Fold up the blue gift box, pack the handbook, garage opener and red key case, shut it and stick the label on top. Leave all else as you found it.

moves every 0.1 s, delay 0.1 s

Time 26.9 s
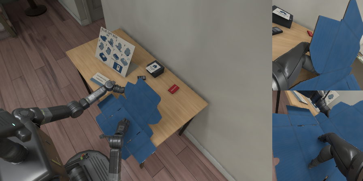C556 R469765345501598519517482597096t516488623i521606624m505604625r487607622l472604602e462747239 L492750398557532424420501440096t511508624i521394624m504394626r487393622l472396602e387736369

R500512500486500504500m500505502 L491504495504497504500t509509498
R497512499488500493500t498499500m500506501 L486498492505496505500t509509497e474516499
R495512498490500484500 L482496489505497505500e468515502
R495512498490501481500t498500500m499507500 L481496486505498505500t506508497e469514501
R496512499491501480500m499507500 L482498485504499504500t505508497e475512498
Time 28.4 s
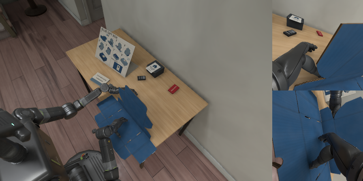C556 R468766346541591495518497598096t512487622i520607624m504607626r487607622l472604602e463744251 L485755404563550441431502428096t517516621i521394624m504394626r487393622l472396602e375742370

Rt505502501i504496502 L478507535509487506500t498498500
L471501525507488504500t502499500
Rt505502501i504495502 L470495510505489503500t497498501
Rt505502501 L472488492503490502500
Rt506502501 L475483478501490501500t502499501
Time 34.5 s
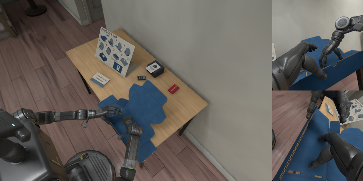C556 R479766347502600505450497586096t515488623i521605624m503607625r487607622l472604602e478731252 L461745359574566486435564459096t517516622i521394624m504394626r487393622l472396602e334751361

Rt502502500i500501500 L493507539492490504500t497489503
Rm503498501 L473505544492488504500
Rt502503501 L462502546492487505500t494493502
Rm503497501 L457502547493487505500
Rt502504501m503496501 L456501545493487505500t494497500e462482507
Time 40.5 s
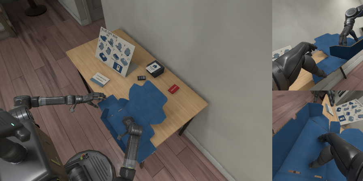C556 R479766348502600505449497586096t514489623i521606624m505601625r487607622l472604602e478731252 L425754392579562495438577483096t515512623i521394624m504394626r487393622l472396602e301723375

Rm501497502 L523514510500500500500
Rt500503501m501498502 L526491509499498500500
Rm501499502 L519468506498495500500
Rm501500502 L510460504496493501500
Rm502501501 L506458501494491501500
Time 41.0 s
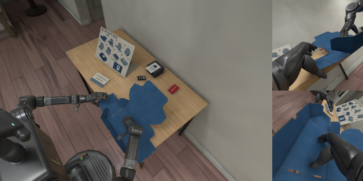C556 R479765348502600505450497586096t515490623i521606624m504602626r487607622l472604602e478731252 L431758397579561496440578484096t516515622i521394624m504394626r487393622l472396602e307727377

Rm502502501 L506461500492490500500t499497501
Rm502503501 L508467499489487500500t499496501
Rm502503501 L510472499486485500500t499496501
Rm502504500 L511479500484485500500e515530478
Rm502504500 L511483501484486500500
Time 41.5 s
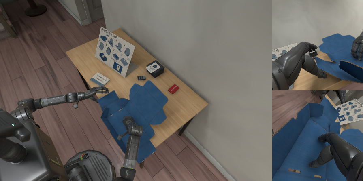C556 R479765347502600505450497586096t515491623i521606624m504603626r487607622l472604602e478731252 L434739397579561502446572457096t515512623i521394624m504394626r487393622l472396602e308735369

Rt500501500m502505500 L511490503483488500500
Rm502505500 L511496505482491500500
Rm502506500 L512502508481494500500t501498500
Rm502507500 L513507510480496500500
L515512511479498500500
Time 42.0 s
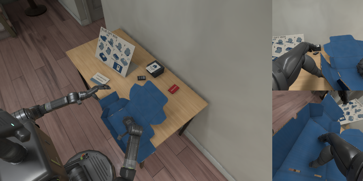C556 R479765347503600504450498586096t515491623i521606624m504603626r487607622l472604602e478731252 L439736399579561498454557431096t514511623i521394624m504394626r487393622l472396602e316742366

Rm502508500 L517515511478500499500t502498500
L518516509480504500500
L520516506483508501500t503499500
Rt501502501m501504500 L523517505485512502500
Rm500503500 L525518504486513502500t503500501
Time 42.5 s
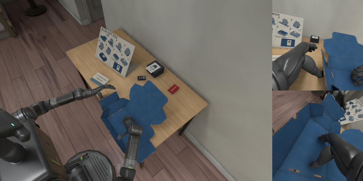C556 R479766347503600504449498586096t515491623i521606624m505609625r487607622l472604602e478731252 L448743403578556471450529419096t514508623i521394624m504394626r487393622l472396602e324735379

Rm500502500 L522517505487512502500t504500501e519463539
Rt501501500 L519515504488511503500e521478525
Rm500502500 L518514503489511503500e526499508
Rm499501500 L521514500489513503500
L525516497489516503500
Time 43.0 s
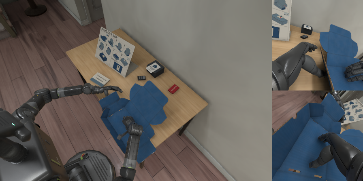C556 R479766347503600504449498586096t515490623i521606624m505608625r487607622l472604602e478731252 L457751404567550445433510427096t518513622i521394624m504394626r487393622l472396602e336728389

L528515496489517503500t500496501
Rt502502500m500500501 L527513496490517503500
Rt502502501 L525509492492518503500t501498500
Rm499499501 L521506487494518503500
Rt502503501 L514501481497517503500t503498500
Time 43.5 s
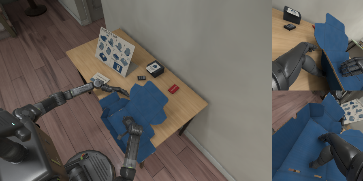C556 R479766347503600504449498586096t515490622i521606624m505608625r487607622l472604602e478731252 L467757402547542422415497447096t515510623i521394624m504394626r487393622l472396602e357731387

Rt502503501m499499501 L506498478499514503500t503498501
Rt502502500 L495494475499511504500i501500500
L487492476499507506500t504500501
Rm499499501 L483489479497504511500t505500500
Rt501503501 L485486482495502517500t505500500
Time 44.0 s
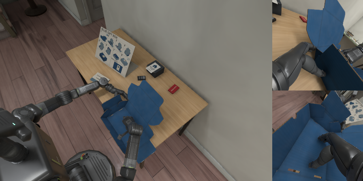C556 R479766348502600504449498586096t516490622i521606624m504608625r487607622l472604602e478731252 L467755391524540412406489469096t514508624i520393624m504394626r487393622l472396602e364728389

L489485486494501521500i501502501
Rm499498501 L493486490494499521500e498481513
Rt502503501 L498488493494494518500i501503501
Rm499498502 L502491494494489514500i501503501
L504494493495484511500i500501500
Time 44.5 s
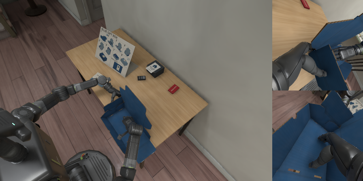C556 R479766348502600504449498586096t515490623i521606624m504607625r487607622l472604602e478730252 L463749386515537408413460470096t517508623i521394624m504391625r487391621l472396602e362721393

Rm499497502 L505495493497482508500i499499499m500503500r501505501
L504497491499480504500m500503500r501506502
L503500489501479500500t502498501i500499500r501507502
L502503487504479496500t502498501m500502501r500507502
L502504486506481493500r500508502
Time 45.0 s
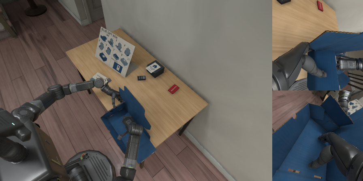C556 R479766348502600504449498586096t515489623i521606624m504607625r487607622l472604602e478731252 L465747384537536414430450449096t516510623i521394624m504394625r488390620l472396602e353721395

L501506486508484490500t502498500m500500501r500508503
L500507486510487489500m500499500r500508503
L499507487509492490500t499498500
Rm499497501 L499505488507496493500t498497501r500507502
L500504491504498496500t495497501
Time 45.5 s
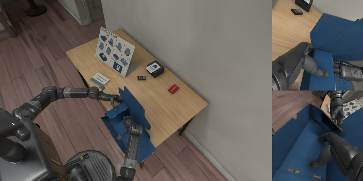C556 R479766348502600504449497586096t515489623i521606624m504607625r487607622l472604602e478731252 L466750382562539432440468427096t522510623i521393624m504394626r488392621l472396602e343724393

Lt491497501r500508502
Lt490496501i500502501
Lt488496501
Lt486496500
L501503492t485496499i501503501
Lt484496499r501508502
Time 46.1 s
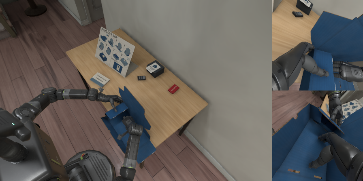C556 R479766348502600504448498586096t515489623i521606624m504607625r487607622l472604602e478731252 L466750381565538434440471425096t523510623i520393624m504394626r487392622l472396602e342725392

Lt485496500
Rm500496502 Li502503502
Lt485495500r501508502
Lt482495500i503503501
Lt481495500r501509502
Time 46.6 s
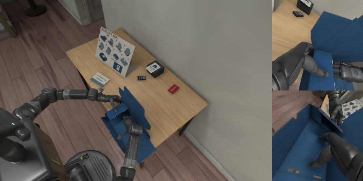C556 R479766348502600504449497586096t515489623i521606624m504607625r487607622l472604602e478731252 L466750381565538434441471425096t522511623i520395624m504394626r487392621l472396602e342725392

Lt480495499
Lt480495499
R500510496t501503500 Lt480495498
R499506494498503501500 Lt480495498
R497499490499507503500 Lt479495497i502501500r500509502
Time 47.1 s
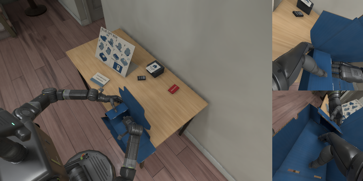C556 R479766348502600504449497586096t515489623i521606624m504607625r487607622l472604602e478731252 L467750381565538434441470425096t518510623i521395624m504394626r488393621l472396602e342726391

R495488486502511506500m499495501 Lt482495498r500509502
R493477484504515508500 Lt486494499i502501500
R490469487506516510500t500498501m500501499 Lt485492500i501504502
R486468491508516510500t499496501m501503499 Lt491493501i500505502r499506501
R483470497510515510500 Lt488492500r499505501
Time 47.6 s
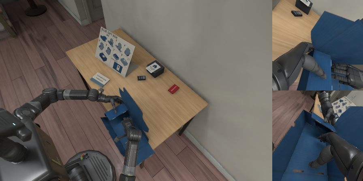C556 R475757342491599511469487594096t516490623i521606624m504604626r487607622l472604602e477734241 L467749380565538434440471425096t514514622i523397625m504394626r488396622l472396602e342726391

R481473501512513510500 Lt490492500i499503500
R479474505513512510500m500501500 Lt493493501r499503501
R477475507514512510500 Lt496493501r499502501
R476476508514513510500 Lt493494501r499502501
R475478507514513510500 Lt498495501i500501501r500501500
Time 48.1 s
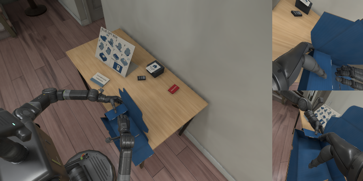C556 R466745344481593531492467594096t515488623i521606624m504606626r487607622l472604602e471739236 L467750380564538434440471425096t516513622i521401625m504394626r487396622l472396602e342726391

R472482507515513509500 Lt499495501i500502501
R467488508515512507500 Lt496495501i500503501r500501500
R462497509515513505500 Lt496495501i500504501r499500500
R459504511515513504500 Lt494495500
R465513514514514503500 Lr499500500
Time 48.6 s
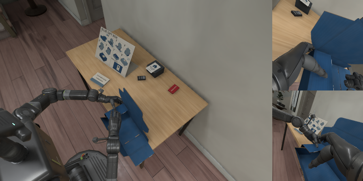C556 R451737349478579557517445582096t515488623i521606624m504606626r487607622l472604602e454752235 L467750380564539434440472425096t518513622i521401626m504394626r488395622l472396602e342726391

R477520518512514503500e439518502 Li500503501r500499500
R495520519507515504500e450511509 Lt494495501
R510514518502516505500e462506517 Li500502500r500499500
R522506515498518507500e472503524 Li500502500
R524503513496518508500e482500527 Lt497496501i500501500e499497502
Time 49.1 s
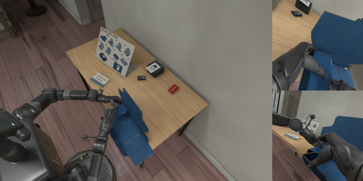C556 R444744359491568573543436564096t517486623i521606624m504606626r487607622l472604602e423760240 L467750380564539434440472425096t517512622i521402626m504394626r487394622l472396602e342726391

R524501511493516509500t498502501e490498529 L499502499502501499500t496496500
R521501510491514510500e499496530 L500502500
R514504508488510511500t498503501e514495526 L500503501503502498500t495497500
R508506506485506511500t498504501e528493522 L500503501504503497500t496497501i500503501
R505507504483503511500t498505502e537490520 Lt498498501
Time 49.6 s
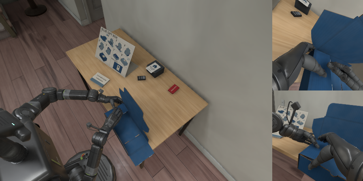C556 R453746364496576565565452559096t515485622i521606624m504606626r487607622l472604602e423759251 L467751380564539434439474425096t517510622i521401626m504394626r487394622l472396602e342725392

R504508503483502512500e541488520 Lt496498501
R503509502483502512500e542485519
R502509501484501512500t499505502e539484518 L500501500
R502509500488501509500t500505502e529486511 L500499504499503504500t495498500
R502512499492500506500e519492505 L501497510497506509500t497498499i499503500
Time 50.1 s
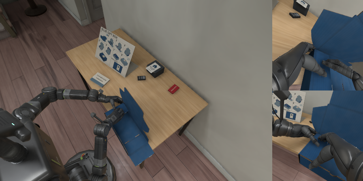C556 R454748365483588544574481565096t514487623i521606624m505607625r489609621l472604602e441753261 L467751380563540434437477426096t517509623i521400626m504394626r487394622l472396602e342724393

R502506500496500503500m498498500e510496501 L501494513498506509500t497502500
L500496512499505507500t499504500i499502500
Rm497497500 L500497507i500495500
Lt503502500i500494499
Rm498496501 Li501492499
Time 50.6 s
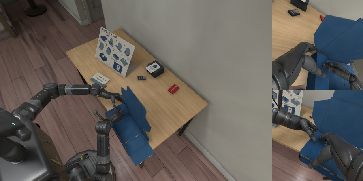C556 R454751365479590538575490565096t515488623i521606624m504608624r488607622l472604602e446751262 L466750385553544427434467432096t512511623i520401626m504394626r487394622l472396602e346718396

L500499499501500500500i501495499
Rm499496502
Rm499495502
hold
hold
